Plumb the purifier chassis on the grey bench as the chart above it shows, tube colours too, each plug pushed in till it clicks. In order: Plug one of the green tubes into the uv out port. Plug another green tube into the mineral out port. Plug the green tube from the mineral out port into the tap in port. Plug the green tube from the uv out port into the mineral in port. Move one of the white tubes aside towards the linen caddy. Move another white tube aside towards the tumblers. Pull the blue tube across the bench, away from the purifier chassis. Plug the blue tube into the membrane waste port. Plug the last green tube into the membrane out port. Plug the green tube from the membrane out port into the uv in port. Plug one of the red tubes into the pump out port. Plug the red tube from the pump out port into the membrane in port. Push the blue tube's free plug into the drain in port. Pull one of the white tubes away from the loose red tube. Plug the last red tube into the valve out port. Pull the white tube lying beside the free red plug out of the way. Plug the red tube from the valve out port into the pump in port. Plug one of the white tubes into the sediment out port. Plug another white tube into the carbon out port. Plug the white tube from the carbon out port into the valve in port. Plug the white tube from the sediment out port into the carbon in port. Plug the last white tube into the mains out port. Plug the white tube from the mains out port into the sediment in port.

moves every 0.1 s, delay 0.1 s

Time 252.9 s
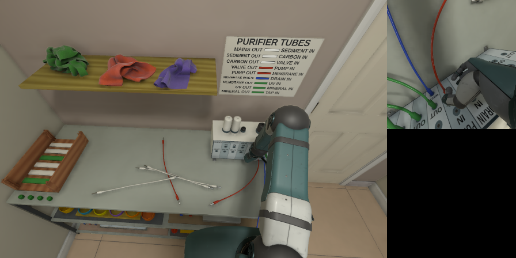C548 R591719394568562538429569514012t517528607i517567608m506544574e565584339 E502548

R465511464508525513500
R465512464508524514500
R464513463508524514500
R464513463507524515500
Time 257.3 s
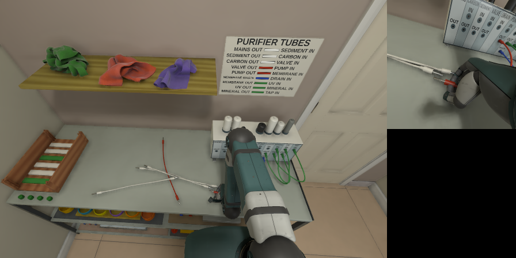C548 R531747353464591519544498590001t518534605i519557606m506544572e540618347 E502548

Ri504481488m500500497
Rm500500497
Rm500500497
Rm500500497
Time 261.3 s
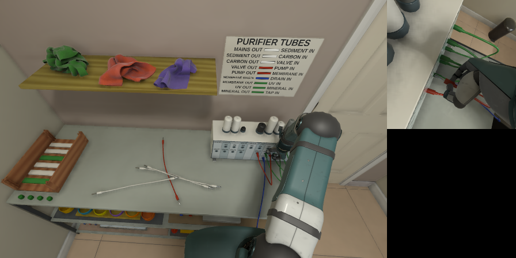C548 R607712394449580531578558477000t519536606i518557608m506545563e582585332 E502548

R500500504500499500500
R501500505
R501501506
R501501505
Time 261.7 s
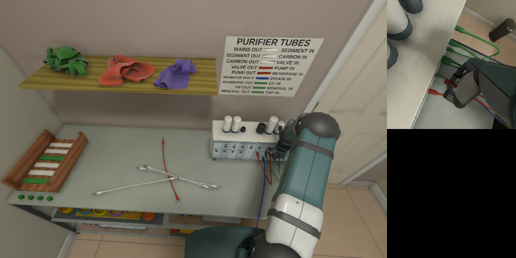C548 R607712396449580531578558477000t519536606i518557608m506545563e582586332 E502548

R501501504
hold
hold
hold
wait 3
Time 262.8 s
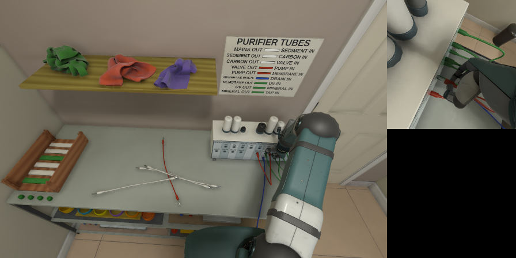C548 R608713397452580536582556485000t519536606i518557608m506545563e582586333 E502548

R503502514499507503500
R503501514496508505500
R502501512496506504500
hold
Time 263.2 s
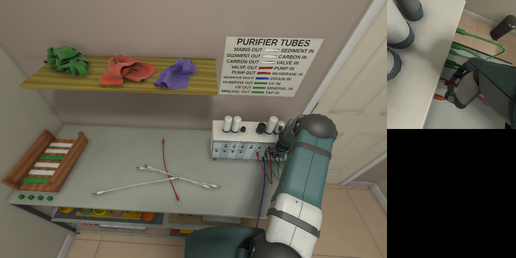C548 R609713400453579540577558474001t516535607i518557608m506545563e583588334 E502548

hold
hold
R501501504t505521486i504481487m500500501
R500501501t503511493i502491493m500499505
R500501501499499500500t502499498i500503498m500501507
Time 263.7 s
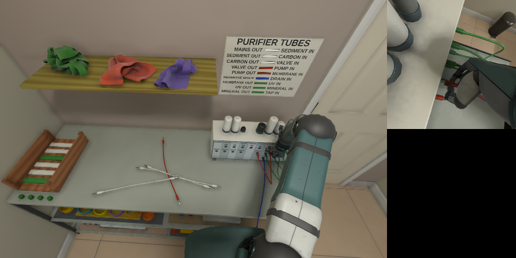C548 R610713400453579540576559473001t515535607i518557608m506545563e583589334 E502548

Rt502494501i499508500m500499509
R501500502t502493501i499509500
R501500501501499499500t501493502i499509501
R501501494506501497500t500498499i499509500m500500502
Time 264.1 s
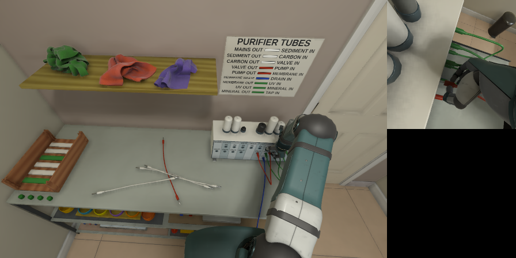C548 R610713400453579540576559472007t517530607i518560607m507543572e583588333 E502548

R500502488510502495500t500502499i499507501
R498503488508502496500i499507501
R498504492t500505500i499500502
R499503498t500505500i500497501
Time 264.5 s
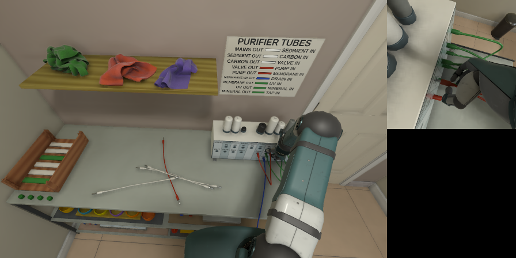C548 R610713397458577548579557477009t518529607i518563607m507543574e583584331 E502548

R498502500t500505500i500496501
Rt500502500i501495500
Rt500498499i501495500
Ri501495500
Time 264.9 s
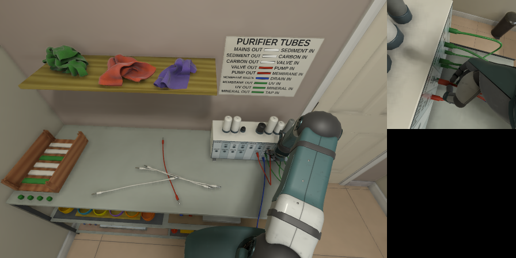C548 R609714396459577549579557477002t518534607i518558608m507543574e582584332 E502548

Rt500499499i500500499
R498500502t501510496i501493495m500500499
Rt502518491i503486490m500500497
Rt503523487i504481486
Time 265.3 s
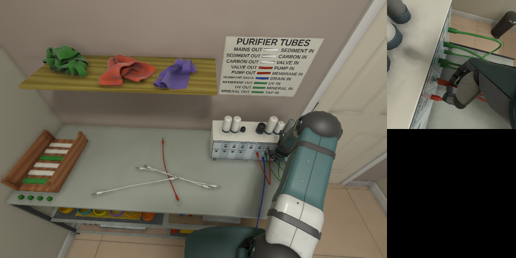C548 R609714396459577549579557477001t518532606i519554607m507543574e582584332 E502548

R501500501t503523486m500500497
R501500501i504481487m500500497
Rm500500497
Rt504522486m500500497
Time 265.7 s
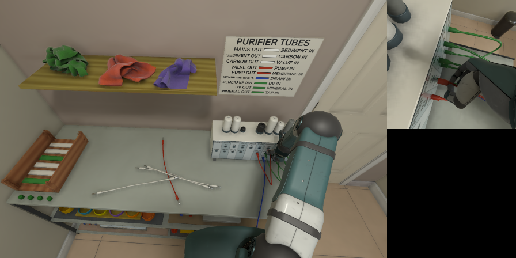C548 R608714396459577549579557477000t517536606i519553606m507544570e582584332 E502548

Ri504481487m500500497
R500500504
R500499506t504523484i505480486m500500497
R500499508500500500500
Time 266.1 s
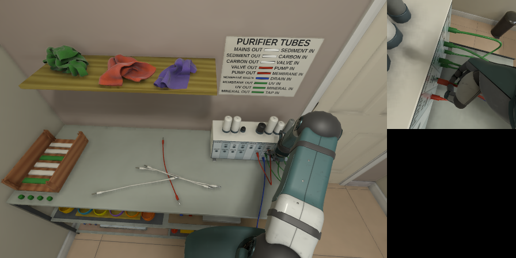C548 R609714396458577549578557477000t517536606i519553606m507544566e582585332 E502548

R501499511
R501499513t504522485m500501498
R501499513
R501499514
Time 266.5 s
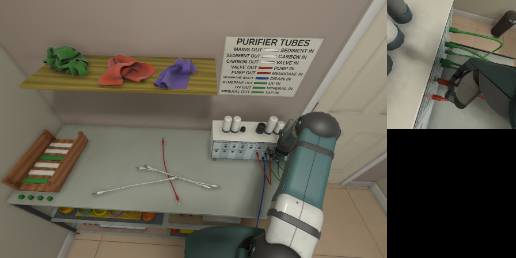C548 R609714398458577549578558476000t516537606i519553607m507544564e582585333 E502548

R501499514500499500500
R501499513
R501498513
hold
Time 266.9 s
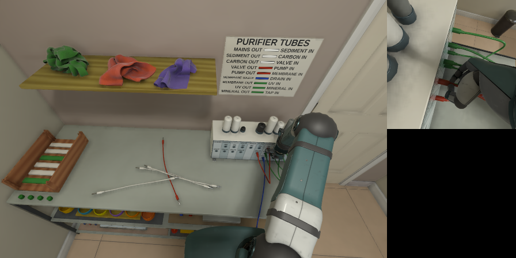C548 R609714400458577549578558475000t516537606i519553607m507545563e582587334 E502548

hold
R500498507501499499500i505480486
R500498502t504515491i503487492m500500502
R500499501t502502498i500502498m500499507
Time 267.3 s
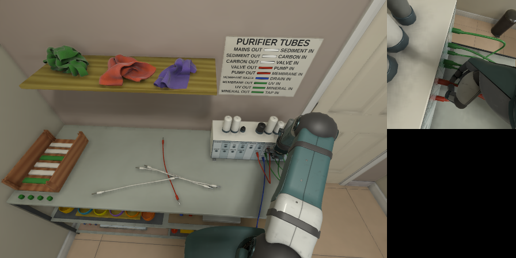C548 R609714400459576550578558475000t516537606i519553607m507545563e581587333 E502548

R500497500500499500500t501492501i498513501m499501507
R503490496500500500500t502490502i498515501m499500506
R506482490499499500500t502489502i498514501m500501504
R505478478498492497500t501494500i499512501
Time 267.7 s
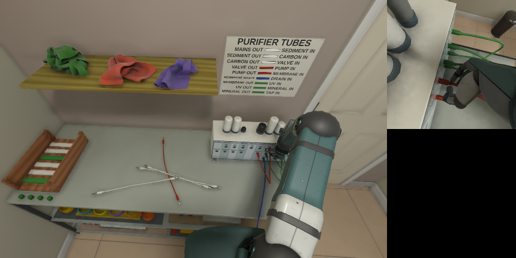C548 R609712398459577550578558476009t517529607i518562607m506545570e582584332 E502548

R502477469497483495500t500499499i499510501m500500502
R496484465496475493500i499505500m500499502
R489495467495470492500i500497500
R485500468495468491500i501495500
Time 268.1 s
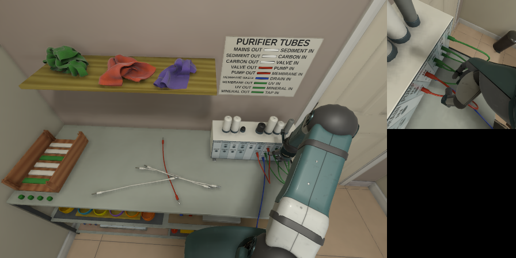C548 R608705386454582534586550495016t518527606i517572608m506544573e582574327 E502548

R486501467495468491500i501495500
R487501467495468491500
R486502468494468492500
R486504469494468492500
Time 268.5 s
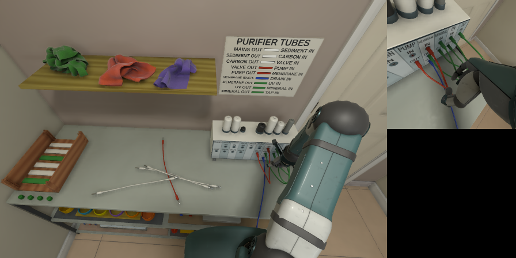C548 R602705371456589507586540533013t517527606i518567608m506544574e581569323 E502548

R486505468494468491500
R486507469495468491500
R486511469495469492500
R486515470494469492500
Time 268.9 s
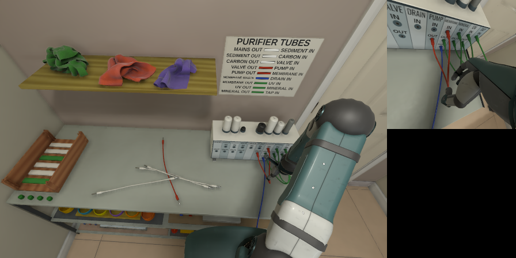C548 R597708357470594482567534566013t517527606i518567608m506544574e581566321 E502548

R486518470494469492500
R486519470495468492500
R486521470495468491500
R486522470495469492500
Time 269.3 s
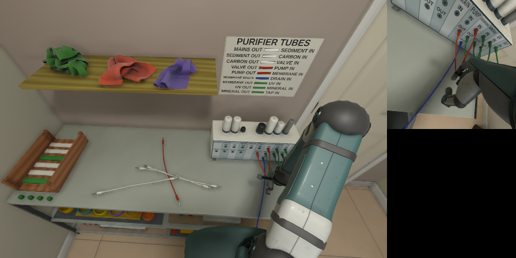C548 R593715344494594467536533587013t517527606i518567608m506544574e582568323 E502548

R487523470495469492500
R487524470495469492500
R486524469495469491500
R486524470495469491500
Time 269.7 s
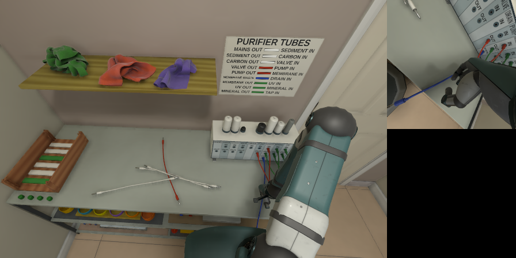C548 R588725331522590463498538593013t517527606i518567608m506544574e583577327 E502548

R486524470495469491500
R486524470495469491500
R486524470495469492500
R487523473495472492500
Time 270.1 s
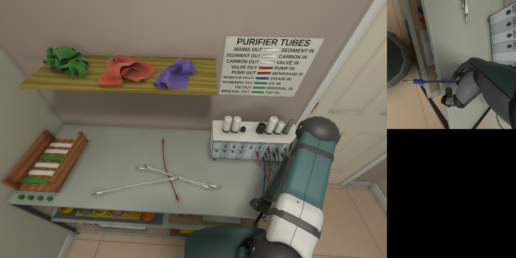C548 R583735318548584473464546581013t517527606i518567608m506544574e585590332 E502548

R489521477496477493500
R492517482497483495500
R495513488498488497500
R498507494499494498500
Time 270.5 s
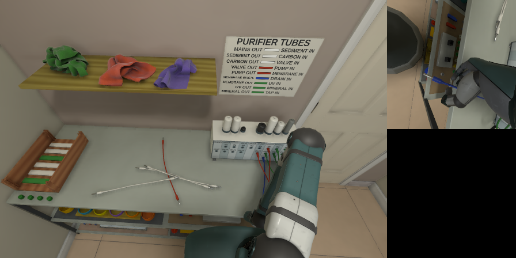C548 R579743310561578486446554564013t517527606i518567608m506544574e585605336 E502548

R499503497500497499500
hold
hold
hold
R500509498498501501500
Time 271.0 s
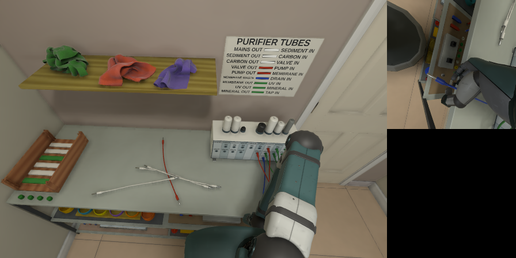C548 R579744309563577489444555562013t517527606i518567608m506544574e585609336 E502548

R500517495496501502500
R502519494495502503500
R504517495496502502500
R505514497498503501500
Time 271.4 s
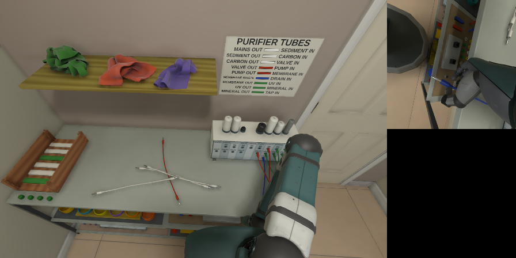C548 R579750307561578484443556560013t517527606i518567608m506544574e587613335 E502548

R504510498
R503505499500502500500
hold
hold
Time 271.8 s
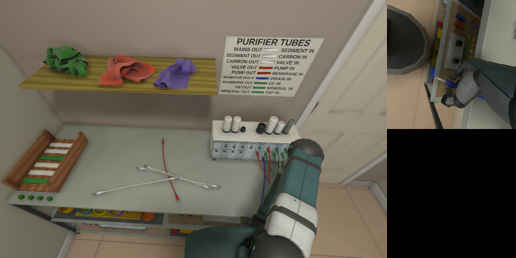C548 R581754306559578481445557561013t517527606i518567608m506544574e589616333 E502548

Rt500503500i500495500
hold
Rt500503500i500495500
Rt500503500i500495500
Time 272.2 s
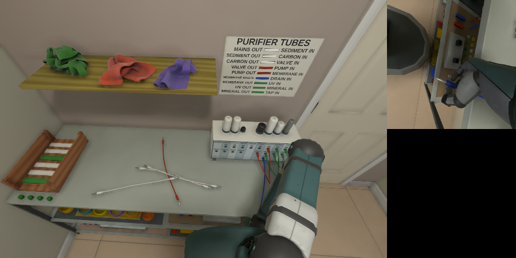C548 R581754306559578481445557561010t517529606i518564608m506544574e590616333 E502548

Ri500495500
Rt500503500i500495500
Rt500503500i501495500
Rt501502498i501497498
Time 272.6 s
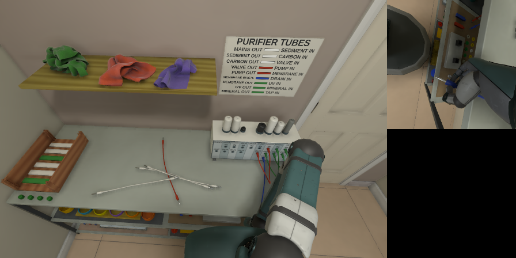C548 R581754306559578481445557561004t517532607i518559608m506544574e590616333 E502548

Rt501511494i502489493m500500498
Rt503519489i504483487m500500497
Rt502521488i504481487m500500497
Ri505480487m500500497
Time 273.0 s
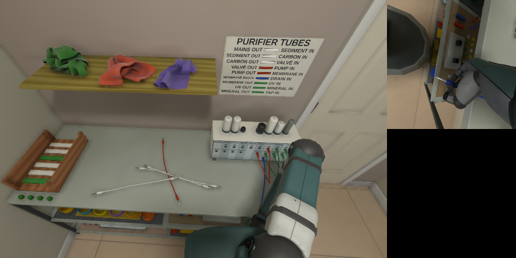C548 R581754306559578481445557561001t518534605i519556607m506544572e590616333 E502548

Rt502521488m500500497
Rm500500497
Rm500500497
R500498500
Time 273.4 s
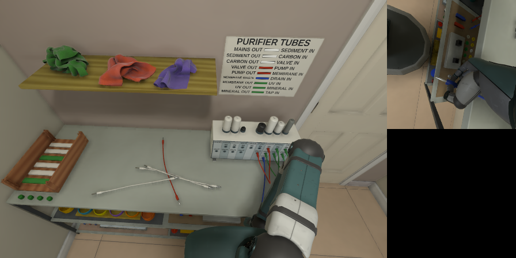C548 R581754306559578481445557561000t517535605i519556607m507544568e589616333 E502548

R499488501499501501500i505480486m500500497
R498477503496502503500
R494469507490507509500i505480485m500500497
R489466512484514513500
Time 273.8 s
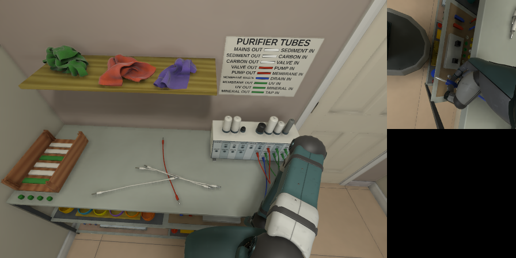C548 R581750306557579478444557560000t517535605i519556608m507544565e589610334 E502548

R484467518481520513500
R481471524482525510500t504520488m500501499
R478475528486528504500
R477479530490530500500
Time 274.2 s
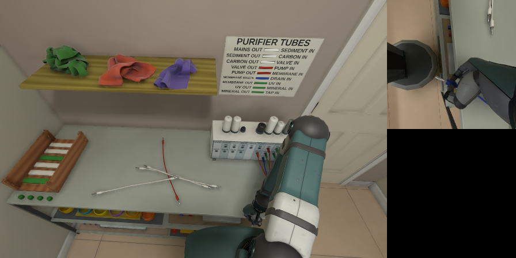C548 R574736312534578448450562560000t517535605i519556608m507544563e579590336 E502548

R476482531493532497500
R477483531495533495500
R480484531497533494500
R483485531499532494500
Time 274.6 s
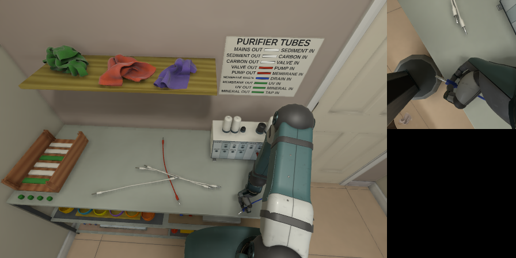C548 R562728324508571430482570569001t518535605i519556608m507545563e566583338 E502548

R487485531503533494500
R492485531507533494500
R498486531510532495500
R502487532513531496500
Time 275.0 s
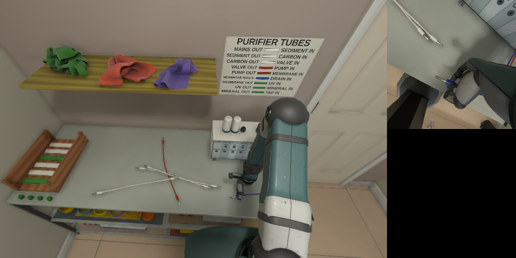C548 R555722337482573435521568570001t518535605i519556608m507545563e560576337 E502548

R507488532516530497500
R510488531518529498500
R512489531518528499500
R514490532517528501500
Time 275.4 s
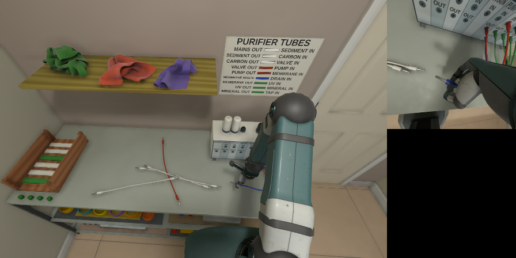C548 R557717352463586465554551567001t518535605i519556608m507545563e560570333 E502548

R518492533516529503500
R521494533514529504500
R525496532510530506500
R528497532506530508500
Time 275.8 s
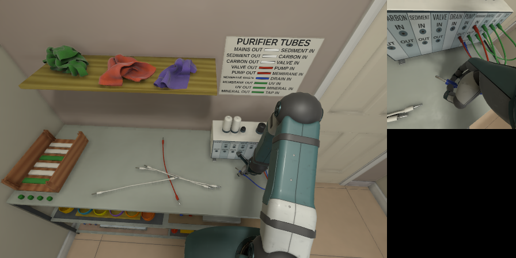C548 R563713367453588503577540549001t518535605i519556608m507545563e563570332 E502548

R531499532503530509500
R533501531501529509500
R531502531500525508500
R526503529500520507500
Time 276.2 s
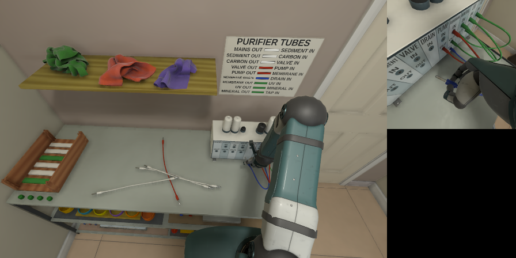C548 R575713382449581529586548515001t518535605i519556608m507545563e567573333 E502548

R517503525500513504500
R509504519500506502500
R504503512
hold
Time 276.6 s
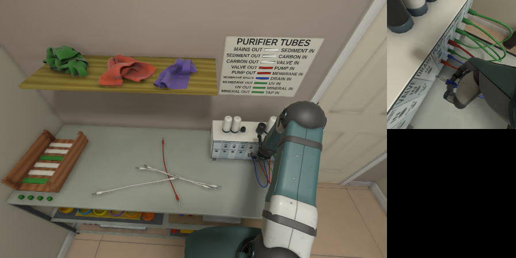C548 R582714393451578539584554497001t518535605i519556608m507545563e570579335 E502548

R501500501
hold
hold
R501499503
R503498505
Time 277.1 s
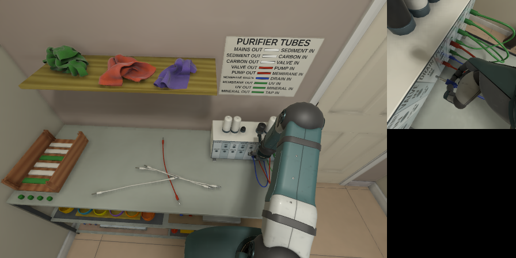C548 R583714395451578539584554498001t518535605i519556608m507545563e570580335 E502548

R502499505
R501500504
R500500504
R500500505
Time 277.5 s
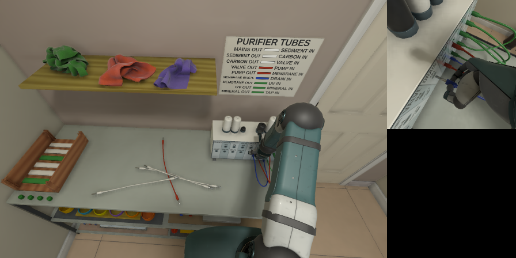C548 R584714397451578539584554498001t518535605i519556608m507545563e570580335 E502548

R500500505
R500500505
hold
hold
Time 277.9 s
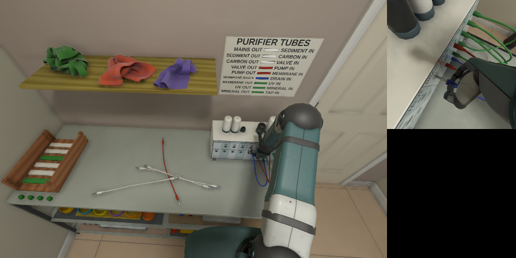C548 R584714398450578539584555497000t517535605i519556607m507545563e570581336 E502548

hold
hold
R501501499
R501503494
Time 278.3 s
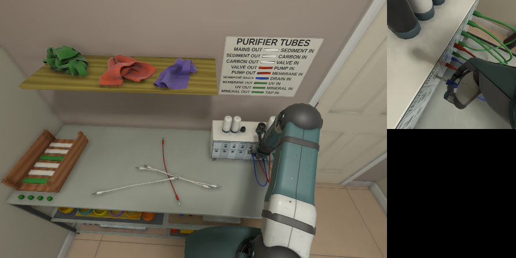C548 R583714398451578539584555497000t517535605i519556607m507545563e570581336 E502548

R500503493
R500501495
hold
hold
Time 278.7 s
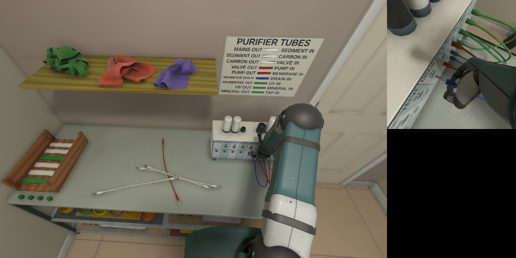C548 R584715396451578539584554498001t518535605i519556607m507545563e570581336 E502548

hold
R501501500
hold
R501501501
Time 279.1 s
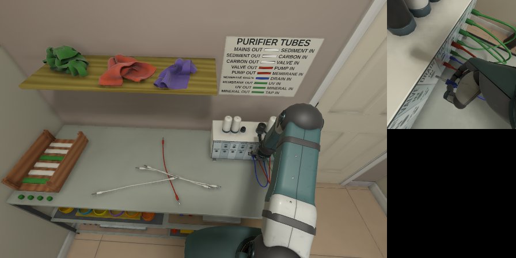C548 R584715396451578539584554498001t518535605i519556607m507545563e570581336 E502548

R500500503
R500500504
R500500505
R501500505500499500500
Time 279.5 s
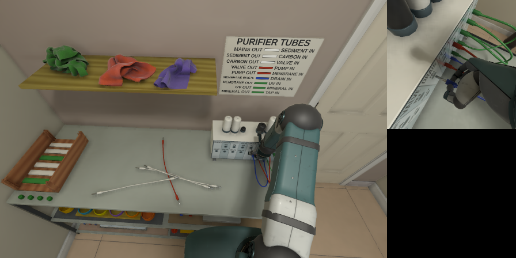C548 R584716397451578539584554498001t518535605i519556607m507545563e570582336 E502548

R500500505
hold
R500500501
hold
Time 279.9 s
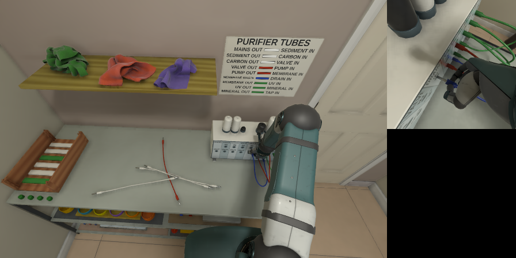C548 R584715399451578538584554498001t518535605i519556607m507545563e570582336 E502548

hold
hold
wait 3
R500497503500503501500
R499495507501505502500
